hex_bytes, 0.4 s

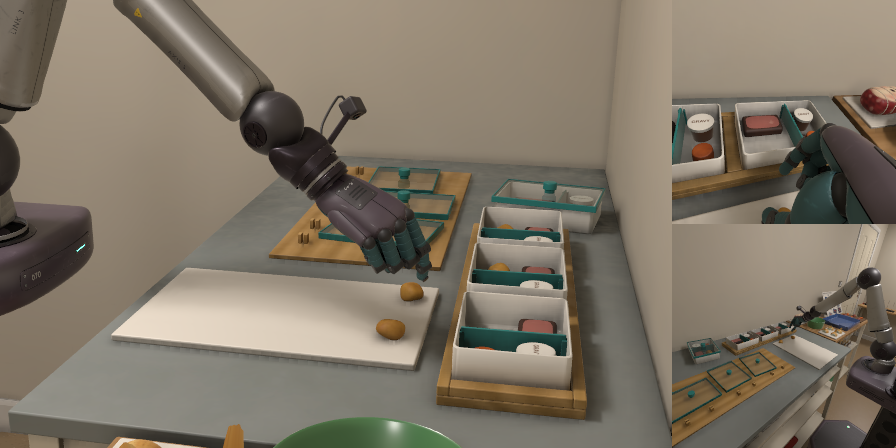R 84 376 1039, 36 90 24, 68 -7 -73, 23, tips 15 21 124, 15 73 126, 6 43 74, -10 40 66, -21 39 60. Base. Camera 1322, 0 30 96, 100 0 0

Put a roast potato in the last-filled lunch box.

6C47F48C9734833939C46800800800800800800800800800800800800800800800800800800
